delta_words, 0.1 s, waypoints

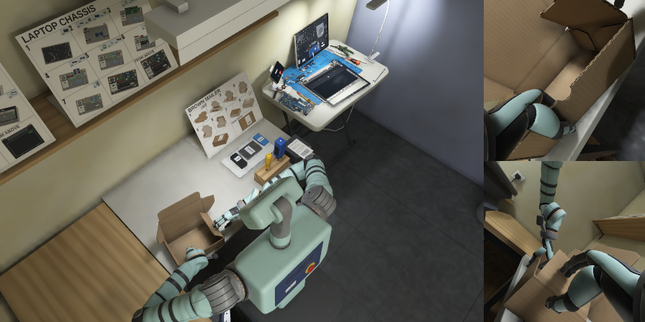R -78 1502 735, -52 80 -30, -71 -60 -37, 46, tips 12 10 105, 18 67 105, 4 69 105. L -194 1583 614, 6 99 -9, 54 -11 -84, 0, tips 13 -31 104, 17 -40 104, 2 -41 102. Base. Camera 1597, 1 81 59, 100 -1 0

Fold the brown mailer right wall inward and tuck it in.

R left 26 down 30 near 14 tipaway 11 ccw 3 tipright 16 open 2t500500500i500504500m500500500 L right 2 down 10 near 2 tipnear 1 open 1t507459473i498523485m503507496 B500501500
